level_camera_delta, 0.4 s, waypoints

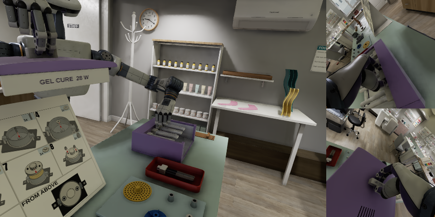R -275 7 431, 0 100 0, 70 0 -71, 12, tips 19 30 124, 30 56 124, 8 59 125, -10 43 56, -22 42 51. L 15 321 819, 0 100 0, 38 0 93, 15, tips 15 -25 124, 15 -67 125, 7 -44 71, -10 -40 63, -21 -39 57. Base. Camera 1199, 3 27 96, 100 -9 0

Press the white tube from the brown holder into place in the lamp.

R500499501500501500488t507531486i490482491m498490495r500500500l500500500 L510499497500500500485t501488497i502512496m500500495r500500495l500500496 B500501500
